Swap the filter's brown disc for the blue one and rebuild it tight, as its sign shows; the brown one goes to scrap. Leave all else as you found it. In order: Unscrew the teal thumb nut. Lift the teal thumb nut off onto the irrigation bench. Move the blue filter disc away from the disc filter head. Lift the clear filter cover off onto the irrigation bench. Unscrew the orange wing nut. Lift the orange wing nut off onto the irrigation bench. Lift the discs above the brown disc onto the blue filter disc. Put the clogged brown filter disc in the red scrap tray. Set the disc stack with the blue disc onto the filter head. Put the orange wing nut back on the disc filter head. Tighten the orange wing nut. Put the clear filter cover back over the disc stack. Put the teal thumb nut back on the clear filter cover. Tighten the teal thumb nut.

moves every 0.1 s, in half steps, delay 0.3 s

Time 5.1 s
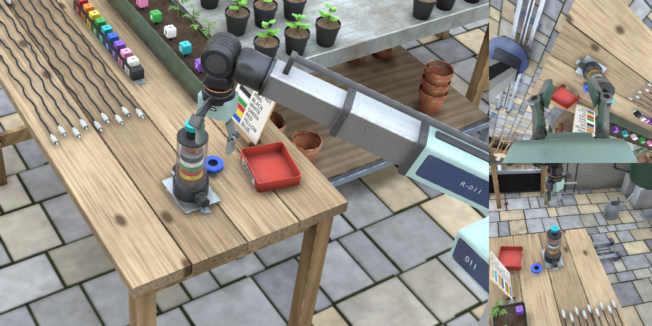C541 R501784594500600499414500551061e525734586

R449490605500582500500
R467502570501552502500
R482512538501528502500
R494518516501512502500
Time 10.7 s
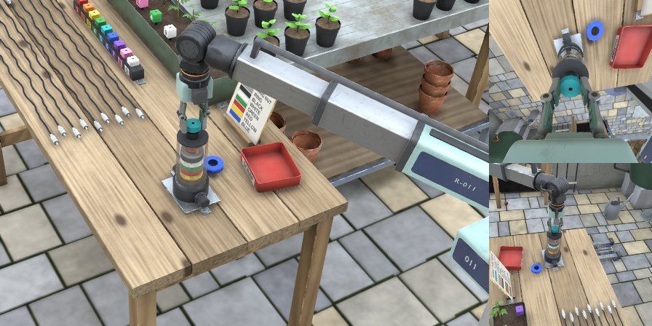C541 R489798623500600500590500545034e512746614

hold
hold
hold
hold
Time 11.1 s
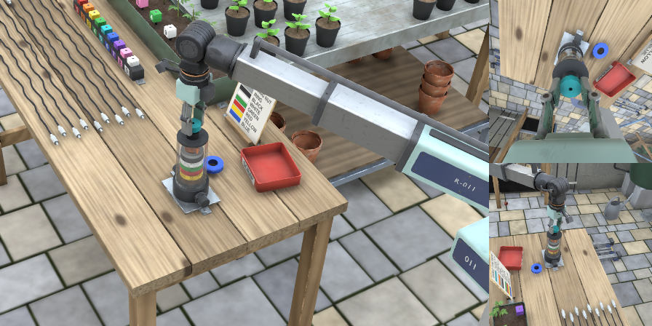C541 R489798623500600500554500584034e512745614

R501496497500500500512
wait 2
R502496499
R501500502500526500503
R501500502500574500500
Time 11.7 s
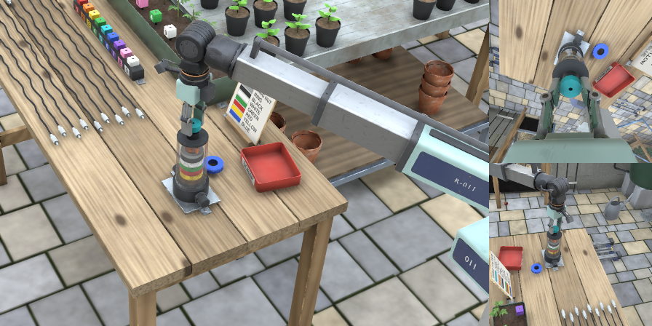C541 R489798623500600500553500585043e512745613

R500502500500620500500
R500502500500646500500
R500502500500654500500
R500500500500656500500
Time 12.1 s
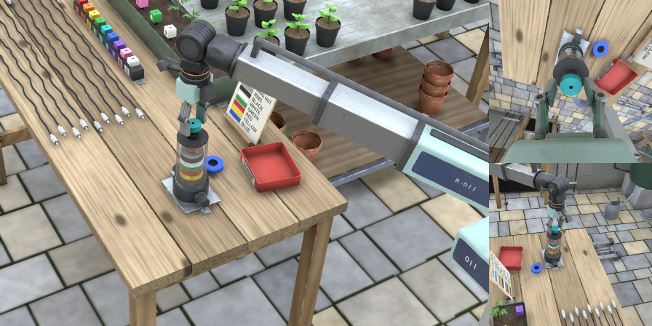C541 R489797623500600500563500577049e512745613

R500500500500656500500
R500500500500658500500
R500500500500658500500
R500500500500658500500
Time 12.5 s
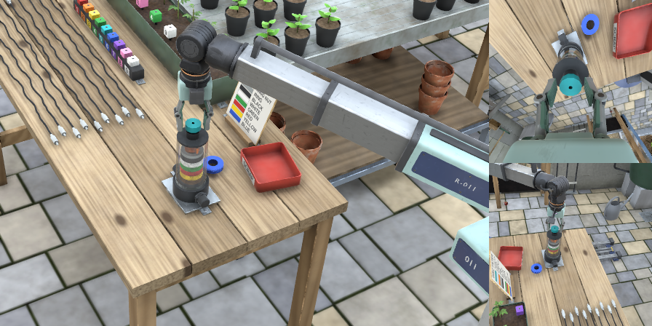C541 R489798623500600500600500504049e512745613

R500500500500656500500
R500500500500656500500
R500500500500656500500
R500500500500658500500
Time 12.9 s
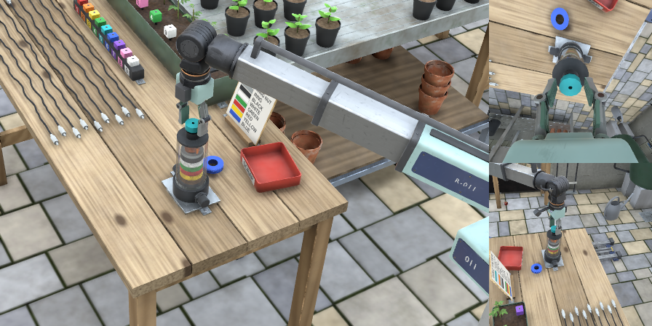C541 R489798623500600500565500424049e512745613

R500500500500658500500
R500500500500658500500
R500502500500656500500
R500502500498656501500
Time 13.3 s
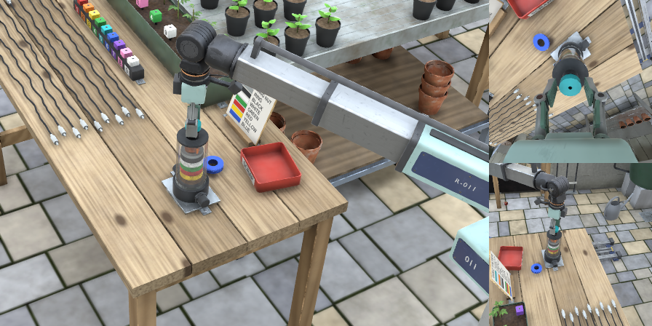C541 R489798623500600500482500402049e512745613

R500502500498656501500
R500500500500658500500
R500500500500658500500
R500500500500658500500
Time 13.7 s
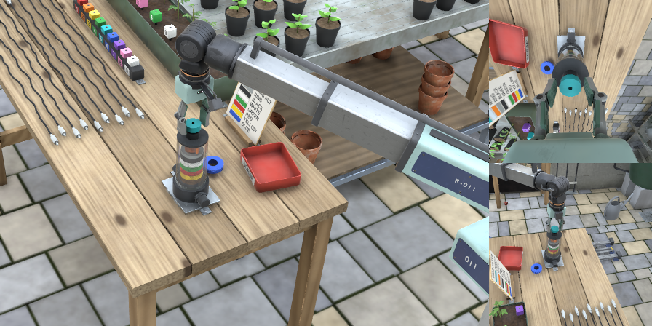C541 R489798623500600500412501452049e512745613

R500500500500656500500
R500500500500656500500
R500500500500638500500
R500500500500606500500
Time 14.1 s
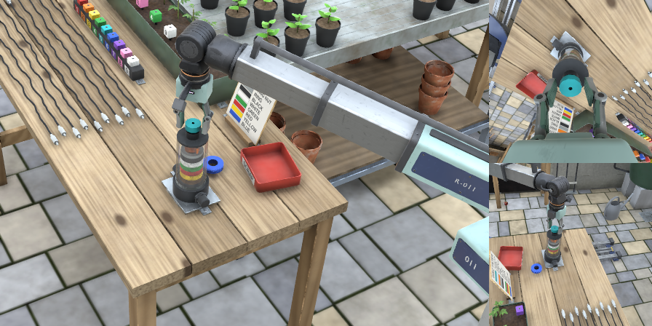C541 R489798623500600500408500539049e512745613

R500500500500566500460
R500500500500534500460
R500500500500512500460
R500500500500504500465
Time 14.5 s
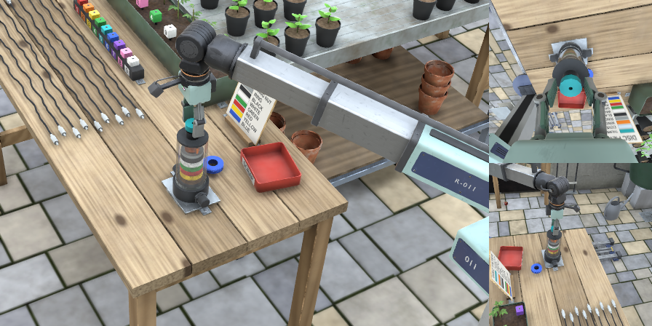C541 R489798623500600500463500593049e512745613

R500500500500500500500
hold
R500500500500474500500
R500500500500430500500
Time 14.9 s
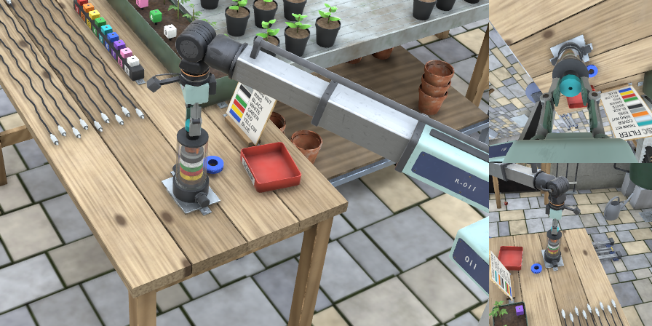C541 R489798623500600500478500597034e512745613

R500500500500386500500
R500500500500362500500
R500500500500354500500
R500498500500352500500
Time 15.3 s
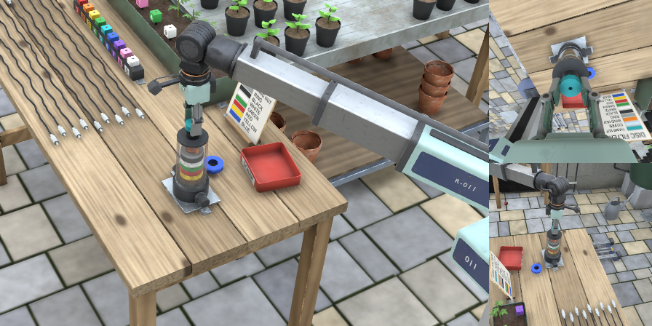C541 R489798623500600500458500591034e512745613

R500498500500352500500
R500498500500352500500
R500498500500352500500
R500498500500350500500
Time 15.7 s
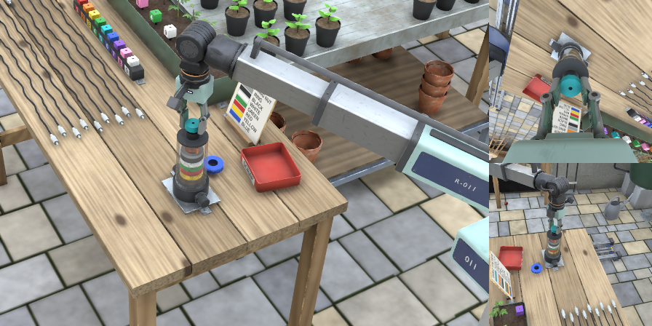C541 R489798623500600500405500531034e512745613

R500498500500350500500
R500498500500350500500
R500498500500352500500
R500498500500352500500
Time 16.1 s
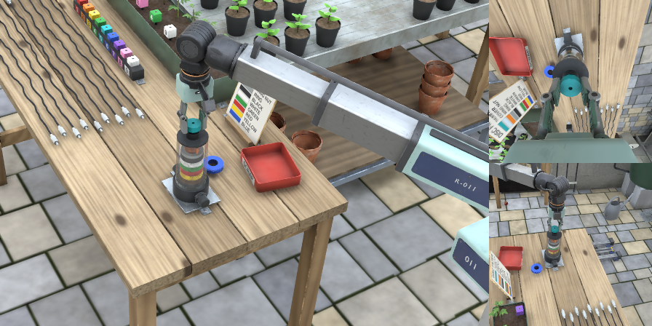C541 R489798623500600500414500449034e512745613

R500498500500352500500
R500498500500352500500
R499496498500350500500
R499496498500350500500
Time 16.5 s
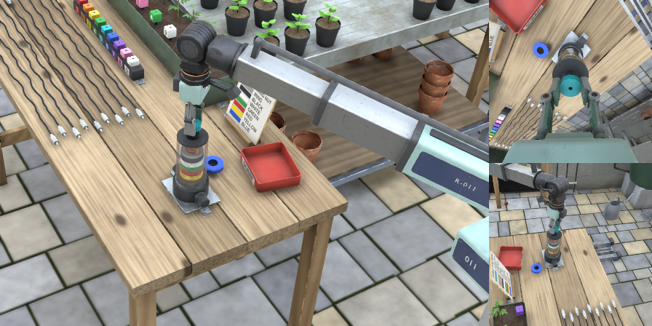C541 R489798623500600500470500404034e512745613

R499496498500350500500
R499496498500352500500
R499496498500352500500
R499496498500352500500
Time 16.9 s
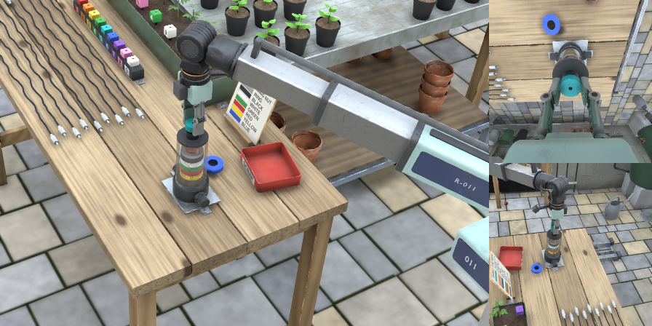C541 R489798623500600500561500421034e512745613

R499496498500350500500
R499496498500350500500
R499496498500350500500
R499496498500352500500
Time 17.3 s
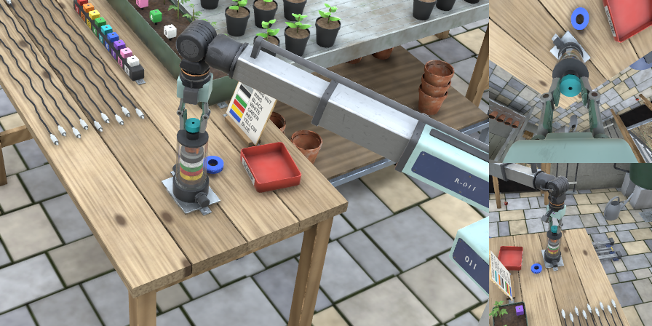C541 R489798623500600500600500492034e512745613

R499496498500376500500
R499496498500422500500
R500496500500464500500
hold
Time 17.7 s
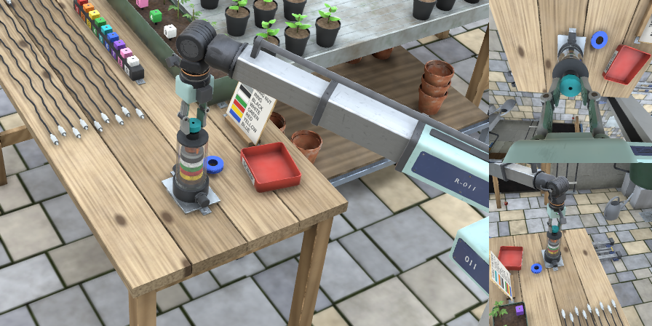C541 R489798623500600500572500570034e512745614

hold
hold
R499496498500500500512
hold
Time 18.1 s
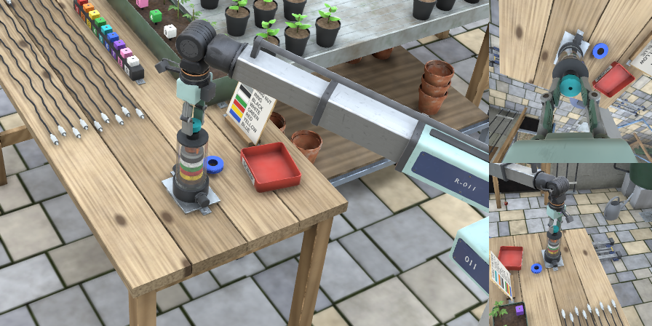C541 R489798623500600500553500585034e512745614

hold
hold
R503500501500508500503
R502500499500550500500
R502500499500598500500
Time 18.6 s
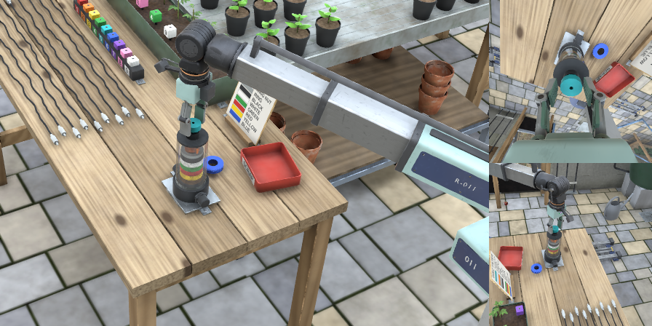C541 R489797623500600500553500585046e512745613

R500500500500636500500
R500502500500650500500
R500502500500656500500
R500502500500656500500
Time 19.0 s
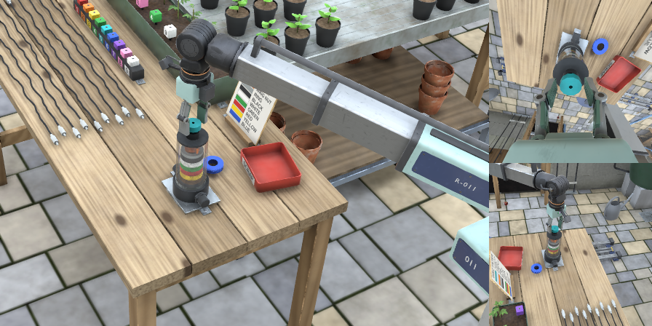C541 R489797623500600500570500571049e512745613

R500500500500658500500
R500500500500656500500
R500500500500658500500
R500500500500656500500
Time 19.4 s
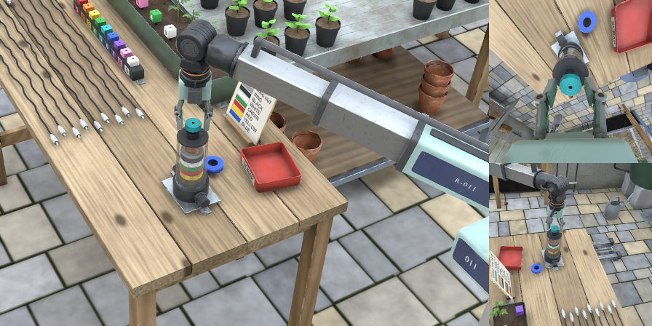C541 R489797623500600500600500493049e512745613

R500500500500658500500
R500500500500656500500
R500500500500658500500
R500502500500656500500
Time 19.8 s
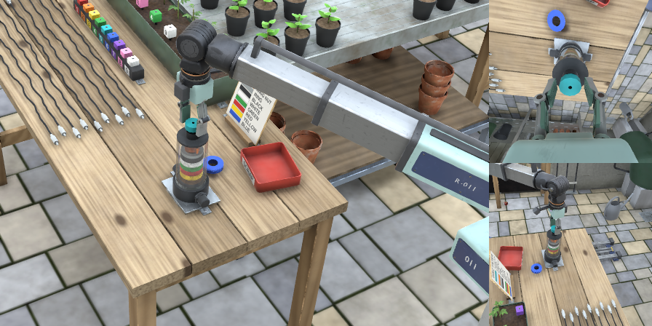C541 R489797623500600500566500425049e512745613

R500502500500658500500
R500502500498656501500
R500500500498658501500
R500500500500656500500
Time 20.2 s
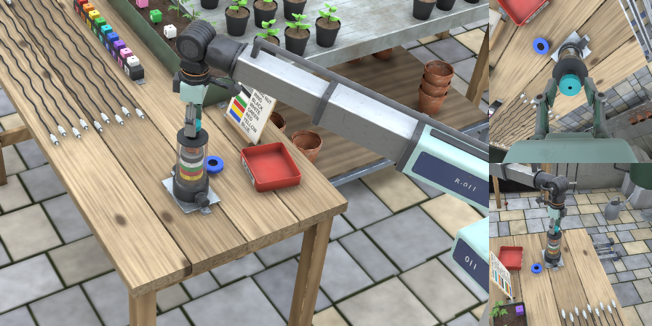C541 R489797623500600500471501404049e512745613

R500500500500658500500
R500500500500656500500
R500500500500658500500
R500500500500656500500
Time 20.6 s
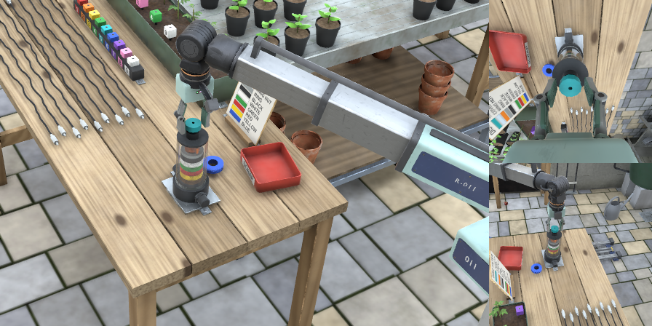C541 R489798623500600500407500462049e512745613

R500500500500658500500
R500502500500652500500
R500500500500622500500
R500500500500586500460
